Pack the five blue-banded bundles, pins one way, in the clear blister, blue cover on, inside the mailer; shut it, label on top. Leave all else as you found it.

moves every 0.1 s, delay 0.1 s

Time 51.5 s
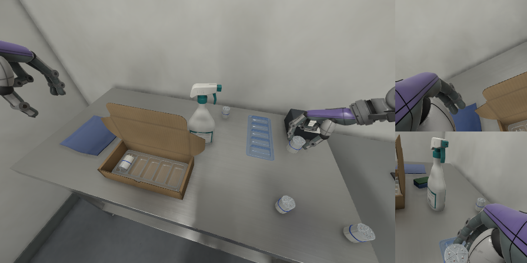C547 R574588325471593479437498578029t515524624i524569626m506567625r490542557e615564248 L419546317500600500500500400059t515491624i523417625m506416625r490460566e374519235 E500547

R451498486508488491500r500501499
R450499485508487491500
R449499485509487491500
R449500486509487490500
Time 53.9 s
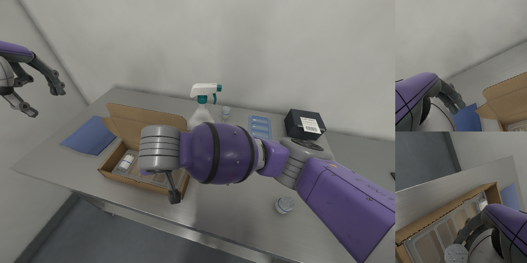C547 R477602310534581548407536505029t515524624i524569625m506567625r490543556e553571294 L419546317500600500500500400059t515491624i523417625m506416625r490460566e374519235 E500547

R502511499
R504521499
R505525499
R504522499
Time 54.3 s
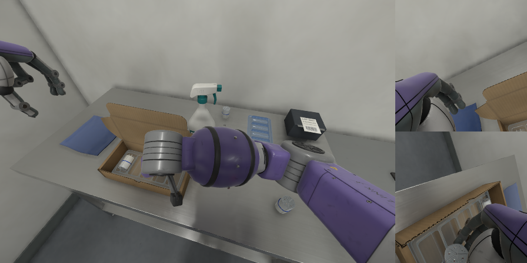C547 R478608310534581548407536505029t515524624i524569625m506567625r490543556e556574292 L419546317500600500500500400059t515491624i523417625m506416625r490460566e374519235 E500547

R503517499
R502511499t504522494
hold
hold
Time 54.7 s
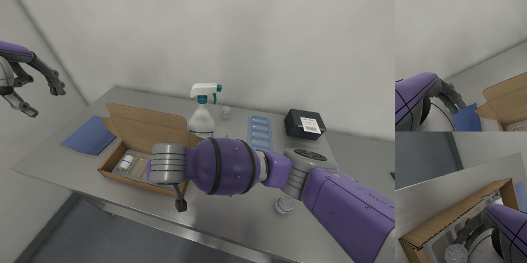C547 R479614310534581548407536506029t515523624i524568625m506566625r490543556e557576290 L419546317500600500500500400059t515491624i523417625m506416625r490460566e374519235 E500547

R500502500
hold
R500500500500500500500
hold
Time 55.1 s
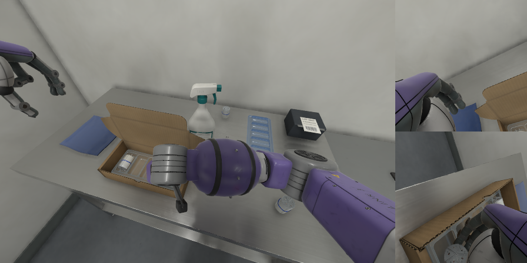C547 R479614310534581548407535505029t515523624i524568625m506566625r490543556e557577290 L419546317500600500500500400059t515491624i523417625m506416625r490460566e374519235 E500547

hold
Rm500493498
Rt503520495i498489497m500494498
R500501500t501508498i499496499m500497499
Rt500499500i500501500m500501500
R500502500t500499500
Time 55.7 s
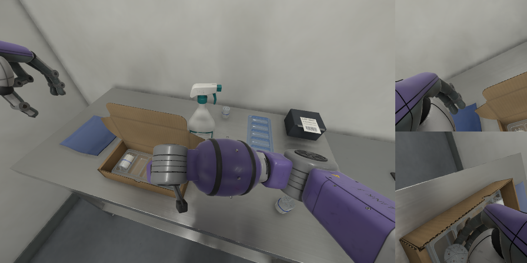C547 R479614310533581548407535505030t515522624i524569625m506567625r490543556e557577290 L419546317500600500500500400059t515491624i523417625m506416625r490460566e374519235 E500547

R500501500500500499500t501499500i500502500m500502500
R500501500t501499500i500503500m500503500
Rt501497500i500506500m500506500r500500501
Rt500495499i500509500m500507500r500498505
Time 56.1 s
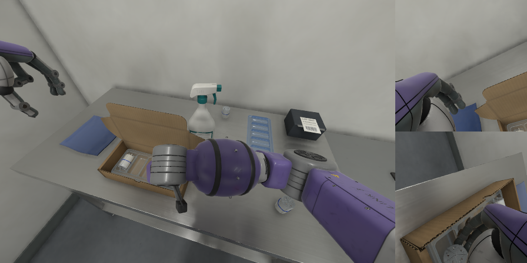C547 R479614310534581548407536505035t515520625i524569625m506570625r490543556e557577290 L419546317500600500500500400059t515491624i523417625m506416625r490460566e374519235 E500547

Rt500497500i500510501r500497506
Rt500499500i501510501r500498507
Rt500501500r500499505
Rt500501500i501507500r500500504
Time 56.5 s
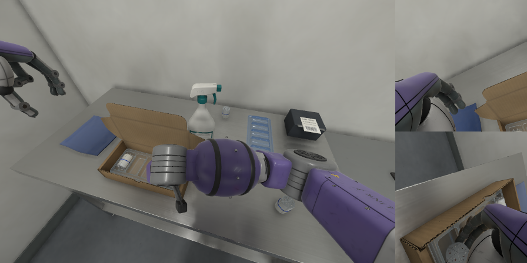C547 R479614310534581548407536505044t515516624i523575625m506576625r490540563e557577290 L419546317500600500500500400059t515491624i523417625m506416625r490460566e374519235 E500547

hold
Ri501507500
R499500501
R498492501i502507501m501500500
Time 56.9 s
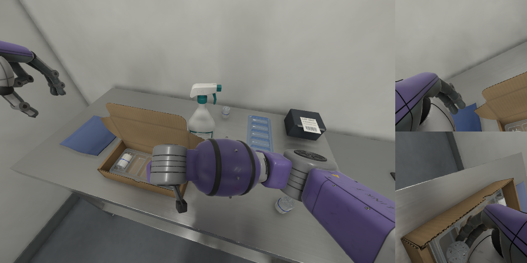C547 R479614310534581548407536505045t515517624i523577625m506577625r490540566e557576290 L419546317500600500500500400059t515491624i523417625m506416625r490460566e374519235 E500547

R496482501
R499470501499501501500
R505463501496502502500i499496500
R522469500492504504500i499494499
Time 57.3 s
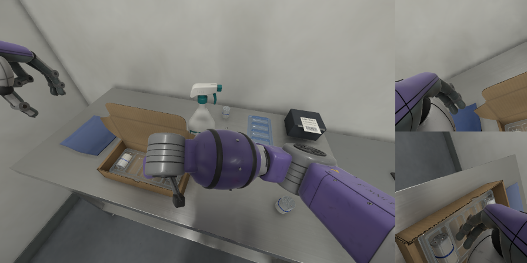C547 R479603310533583545406535505047t515517624i525582626m507577625r490540566e556572293 L419546317500600500500500400059t515491624i523417625m506416625r490460566e374519235 E500547

R540481498488506507500
R551490497485508508500
R553492496484508509500i500499500
R553493496483508509500
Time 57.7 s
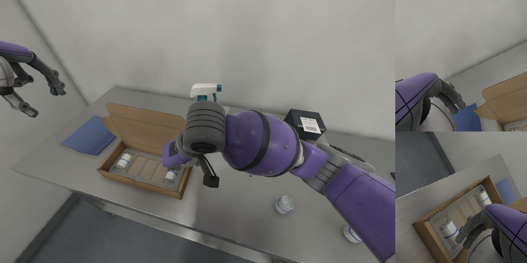C547 R497597308527593525404525509045t515517624i524577625m507577625r490540566e575572287 L419546317500600500500500400059t515491624i523417625m506416625r490460566e374519235 E500547

R552493496484508508500
R552495497484508508500
R553497497484508509500
R552500496484508509500
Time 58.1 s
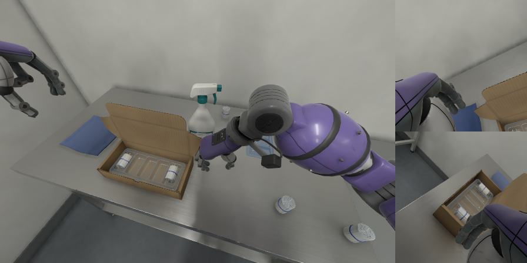C547 R519595305515599501402515515045t515517624i524577625m507577625r490540566e597569274 L419546317500600500500500400059t515491624i523417625m506416625r490460566e374519235 E500547

R553503496484508508500
R554506497483508508500
R552509497484507508500
R551510496484507508500
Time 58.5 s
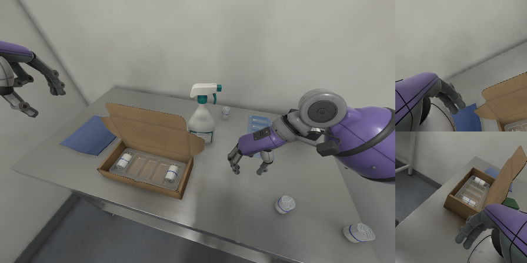C547 R540597303501597477403507523044t515517624i524577625m507577625r490540566e612564258 L419546317500600500500500400059t515491624i523417625m506416625r490460566e374519235 E500547

R552510496484507508500e520482472
R550510496485507508500
R546510496486507507500
R537508497488506506500
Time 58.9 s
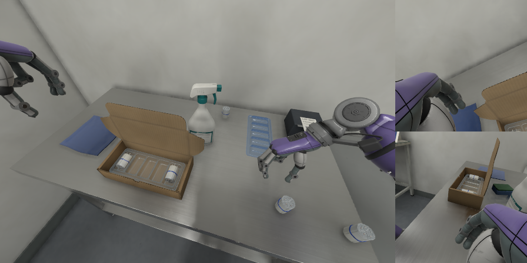C547 R561601300486589457405501532044t515517624i524577625m507577625r490540566e618558248 L419546317500600500500500400059t515491624i523417625m506416625r490460566e374519235 E500547

R527505498492504504500
R515504498495502502500
R506502499
hold
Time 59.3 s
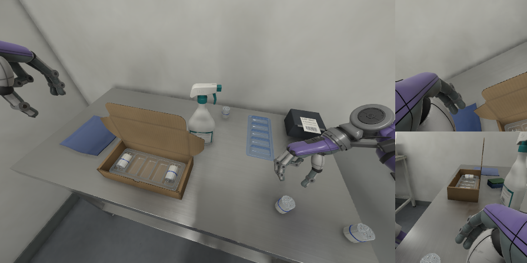C547 R568602299480585450407500536044t515517624i524577625m507577625r490540566e619557246 L419546317500600500500500400059t515491624i523417625m506416625r490460566e374519235 E500547

hold
R497507492t500495500i500505500m499505500
R494515484
R492519479t500496500
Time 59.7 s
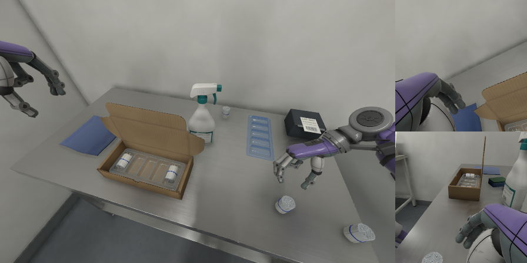C547 R567605296481585450407500536051t515514624i524580625m506580625r490540566e619557244 L419546317500600500500500400059t515491624i523417625m506416625r490460566e374519235 E500547

R492520479m500501500
R493518481
R495514485
R497507492
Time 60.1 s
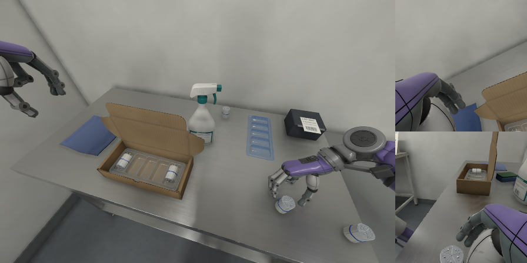C547 R564612288481585450407500536054t515512624i524581625m506581625r490540566e621555240 L419546317500600500500500400059t515491624i523417625m506416625r490460566e374519235 E500547

hold
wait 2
Rt500506500i500495500m500495500
hold
Ri500495500m500495500
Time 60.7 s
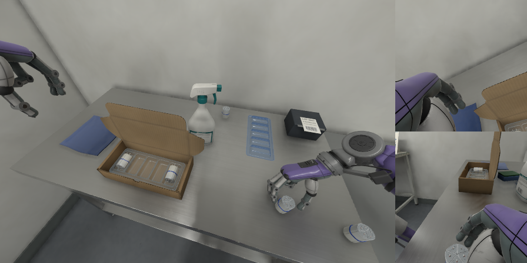C547 R564613288481585450407500536049t515515624i524579625m506579625r490540566e621555239 L419546317500600500500500400059t515491624i523417625m506416625r490460566e374519235 E500547

Rt500504500i500496500m500495500
Rt500504500i500496500m500495500
Ri500496500m500495500
Rt500504500i500496500m500496500
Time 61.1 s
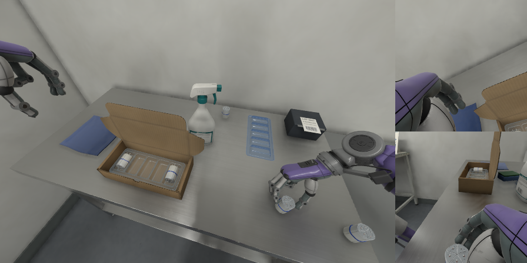C547 R564613288481585450407500536038t515520624i524573625m506572625r490540566e621555239 L419546317500600500500500400059t515491624i523417625m506416625r490460566e374519235 E500547

Rt500504500i500496500m500496500
Rt500504500i500496500m500496500
Rt500501500i500501500m501500500
Rt501509498i499498499m500497499r500500499
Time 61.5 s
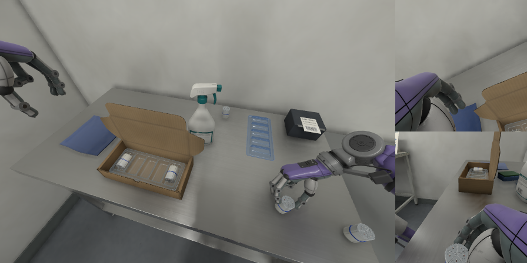C547 R564613288481585450407500536032t515522625i524570625m506569625r490540566e621555239 L419546317500600500500500400059t515491624i523417625m506416625r490460566e374519235 E500547

Rt501517496i499494499m500494498r500500497
Rt502522494i499490498m499490496
Rt501520495i499489498r500500497
R500496500i498488497m500489496r500500497
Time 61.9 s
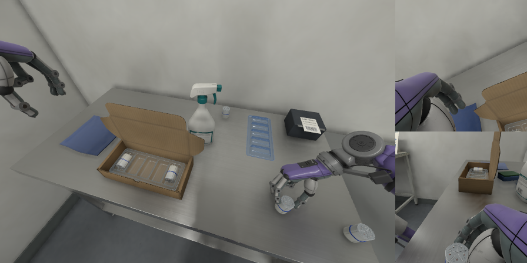C547 R564613288481585450407500536030t515525624i524570625m506569625r490540563e621555239 L419546317500600500500500400059t515491624i523417625m506416625r490460566e374519235 E500547

R500488500t501520494
R499478501501500500500r500500497
R497469501r500501497
R486466503504499499500
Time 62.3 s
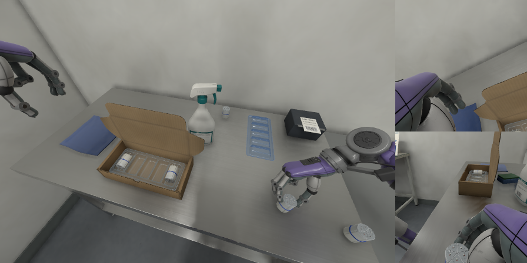C547 R563606288481585451407500536029t515525624i523570625m506568625r490540559e622551239 L419546317500600500500500400059t515491624i523417625m506416625r490460566e374519235 E500547

R470469506509499497500
R457475510513499496500r500501498
R451482511514499495500
R448489511515499495500
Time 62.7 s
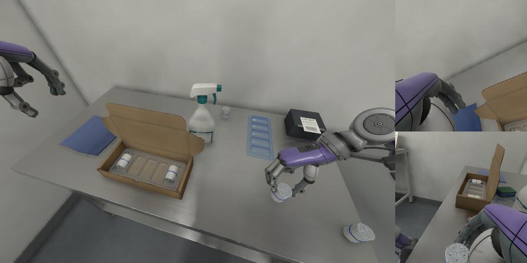C547 R550595291486592463406500535029t515525624i523570625m506568625r490542557e621554244 L419546317500600500500500400059t515491624i523417625m506416625r490460566e374519235 E500547

R447495511516499495500r500501499e482525531
R448499512516499495500
R447500512517499495500
R447499511517499496500
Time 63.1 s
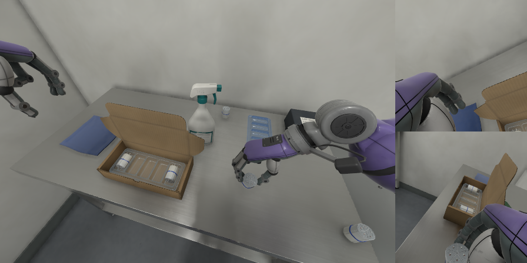C547 R528593297495599485406500533029t515525624i523570625m506568625r490543556e610565259 L419546317500600500500500400059t515491624i523417625m506416625r490460566e374518235 E500547

R447499511516499496500
R448500511516499495500
R447500511517499495500
R447501511517499495500
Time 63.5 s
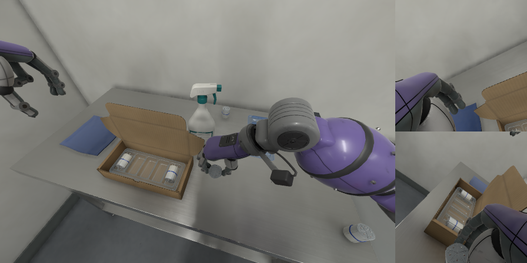C547 R506593303502600508405499531029t515525624i523570625m506569625r490543555e591574275 L419546317500600500500500400059t515491624i523417625m506416625r490460566e374518235 E500547

R448502511516499495500 L500500500
R448505512516499494500
R448510512516499494500
R451515510516499495500
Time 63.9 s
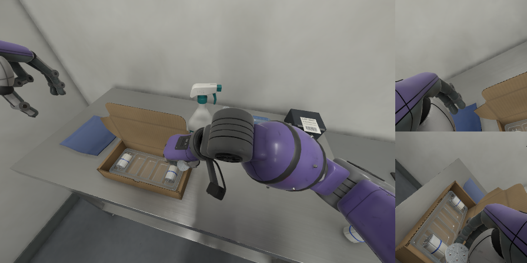C547 R484594309509595531405500530029t515525624i523570625m506568625r490543555e568578286 L419546317500600500500500400059t515491624i523417625m506416625r490460566e374518235 E500547

R456519509514498496500
R465519508512498496500
R474517506509499497500
R484512504505500498500
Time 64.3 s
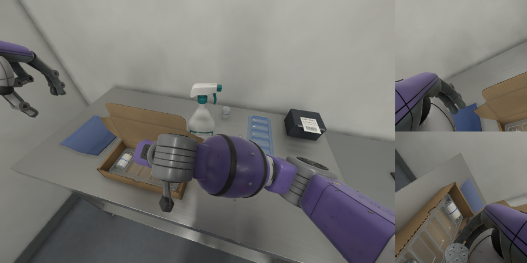C547 R467600313514586548404500529029t515525624i523570625m506568625r490543555e554581287 L419546317500600500500500400059t515491624i523417625m506416625r490460566e374518235 E500547

R494507502
hold
R501501500500499500500
hold
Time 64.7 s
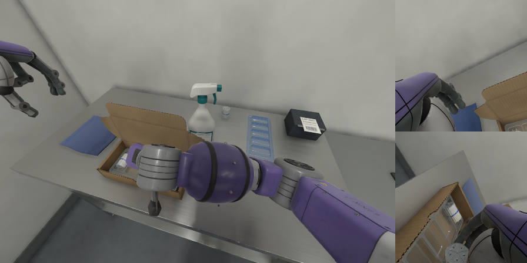C547 R465602314515585551404500529029t515525624i523570625m506568625r490543555e552581287 L419546317500600500500500400059t515491624i523417625m506416625r490460566e374519235 E500547

hold
R500510500
R500519500
R501523500e505506494
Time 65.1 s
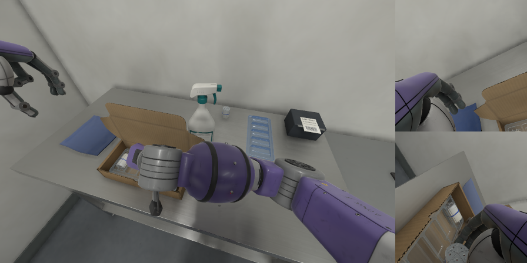C547 R465605314515585551404500528029t515525624i523570625m506568625r490543555e553583286 L419546317500600500500500400059t515491624i523417625m506416625r490460566e374519235 E500547

R501521500e505505495
R501517500e504505495
R501513499e502504496
R502507499
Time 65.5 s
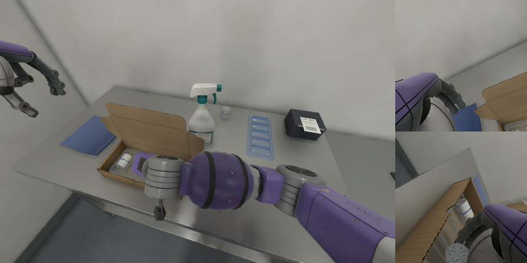C547 R465613314515585551404500528029t515525624i523570625m506568625r490543555e555585284 L419546317500600500500500400059t515491624i523417625m506416625r490460566e374519235 E500547

R504503499
R504501499
R503500499
hold
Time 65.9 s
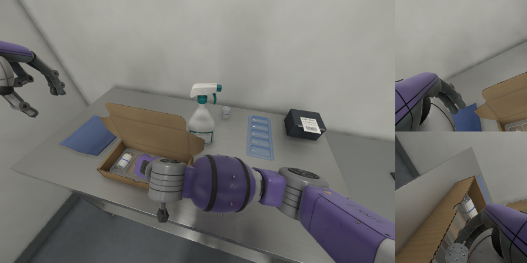C547 R466614313515585551404500528029t515525624i523570625m506569625r490543555e556585283 L419546317500600500500500400059t515491624i523417625m506416625r490460566e374519235 E500547

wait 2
Rt501510498i500495499m499495499
Rt501500500i500499500m500499500
Rt500499500i500501500m500501500
Rt500499500i500502500m501502500
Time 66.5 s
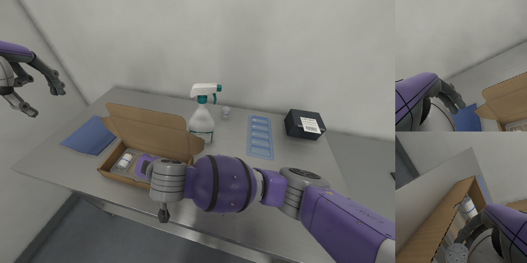C547 R466614313515585551404500528032t515523624i524570625m506569625r490543555e556585283 L419546317500600500500500400059t515491624i523417625m506416625r490460566e374519235 E500547

Rt500499500i500502500m500503500
Rt500498500i500503500m500503500
Rt500495500i500505500m500505500r500499504
Ri500503500r500497506
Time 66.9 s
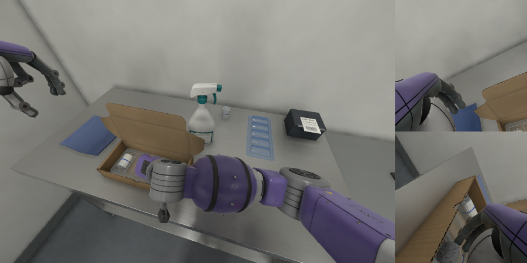C547 R466614313515585551404500528037t515521624i524574625m506572625r490543556e556585283 L419546317500600500500500400059t515491624i523417625m506416625r490460566e374519235 E500547

Rm500503500r500497507
Rr500499506
Rr500500504
hold
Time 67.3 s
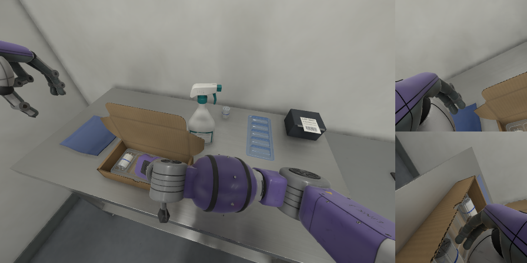C547 R466614313515585551404500528043t515518624i524576625m506576625r490540564e556585283 L419546317500600500500500400059t515491624i523417625m506416625r490460566e374519235 E500547

Rr500500501
R500499500r500500501
R500494500
R500484500
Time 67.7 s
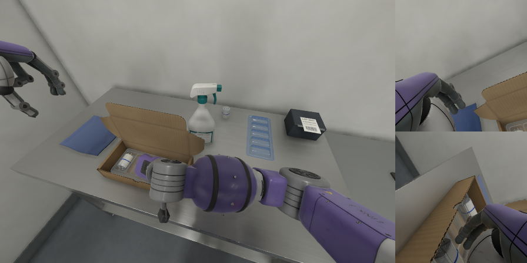C547 R466613313515585551404500528044t515517624i524576625m506576625r490540566e556585283 L419546317500600500500500400059t515491624i523417625m506416625r490460566e374519235 E500547

R503473500
R508465499499501501500
R521469498496503503500
R538483496492504505500
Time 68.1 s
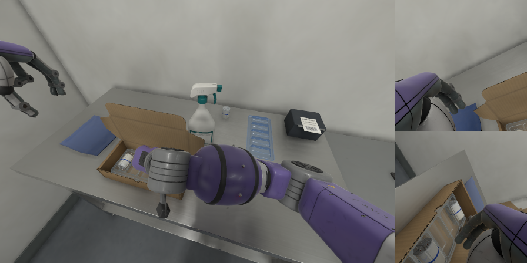C547 R471601313514586549405499530044t515517624i524576625m506576625r490540566e558581286 L419546317500600500500500400059t515491624i523417625m506416625r490460566e374519235 E500547

R551494495490505506500e553497487
R556498494489506507500
R555499494489506507500
R554500494489506507500
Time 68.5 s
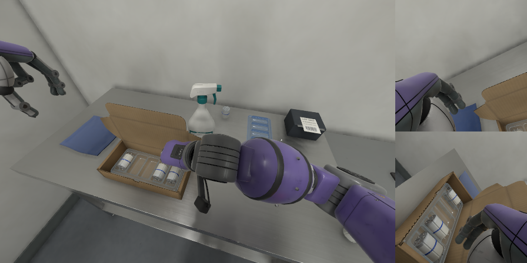C547 R492599310508594534407494537044t515517624i524576625m506576625r490540566e581580278 L419546317500600500500500400059t515491624i523417625m506416625r490460566e374519235 E500547

R556500494489506507500
R556499494489505507500
R556500495489505507500
R556500495489506507500
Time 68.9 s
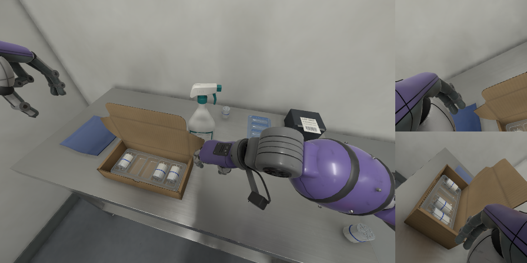C547 R515599307500598519411491545044t515517624i524576625m506576625r490540566e605570262 L419546317500600500500500400059t515491624i523417625m506416625r490460566e374519235 E500547

R556500494489506507500
R555500494489505507500
R556500494489506507500
R555500494489506507500
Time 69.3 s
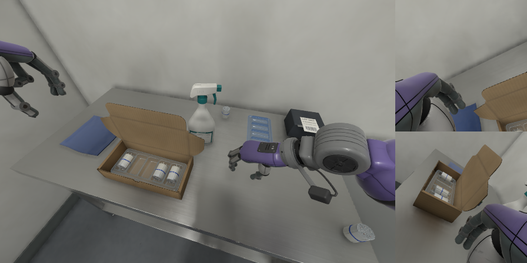C547 R539599303490599504416490554044t515517624i524576625m506576625r490540566e622550243 L419546317500600500500500400059t515491624i523417625m506416625r490460566e374519235 E500547

R555500495489506507500
R554500495489506508500
R555500494489506508500
R554500493489505507500
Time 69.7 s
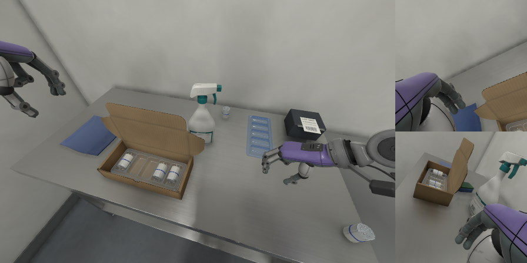C547 R562599301479597490423490563044t515517624i524576625m506576625r490540566e626531232 L419546317500600500500500400059t515491624i523417625m506416625r490460566e374519235 E500547

R554500490490506507500
R553501487490507507500e499482487
R552502482491508506500e499487485
R550503478492509505500e498487487
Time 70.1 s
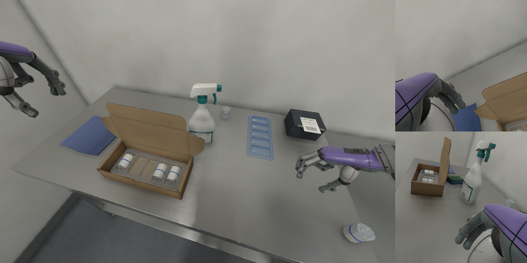C547 R584599295468593480431492572044t515517624i524576625m506576625r490540566e625522226 L419546317500600500500500400059t515491624i523417625m506416625r490460566e374519235 E500547

R548504475492510504500
R548506472492511504500
R547504473493511504500e499498486
R543505474493510503500e500506485
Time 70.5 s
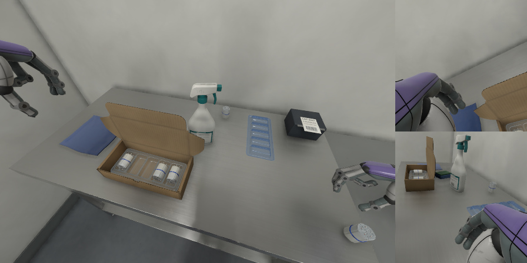C547 R604601284459588476443496582044t515517624i524576625m506576625r490540566e624518220 L419546317500600500500500400059t515491624i523417625m506416625r490460566e374519235 E500547

R535504478494508502500e500507488
R526504483495506502500e500507492
R517502489497504501500e500505494
hold
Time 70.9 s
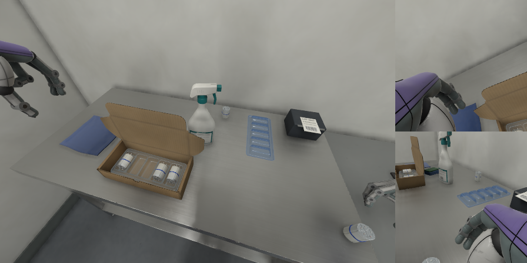C547 R616602276454585475452499588044t515517624i524576625m506576625r490540566e624521216 L419546317500600500500500400059t515491624i523417625m506416625r490460566e374519235 E500547

hold
hold
hold
R493508496t500497500i500503500m500503500
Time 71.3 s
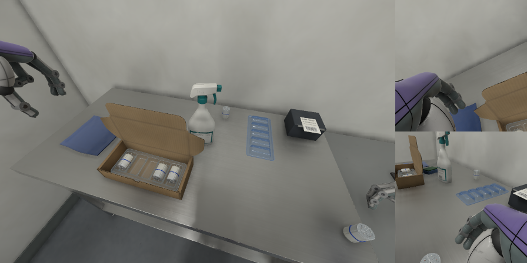C547 R616602276454585474452500588044t515517624i524576625m506576625r490540566e624521216 L419546317500600500500500400059t515491624i523417625m506416625r490460566e374519235 E500547

R485515492t500495500i500505500m500505500e500504495
R481520490e500506494
R480520490e500507494
R483517491e500506495
